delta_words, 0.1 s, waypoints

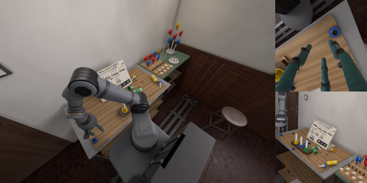R -308 739 215, 4 100 -1, -58 2 -82, 60. Base. Camera 848, 0 78 63, 100 0 0

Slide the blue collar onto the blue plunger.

R left 36 down 25 near 45 tipleft 2 B500501500
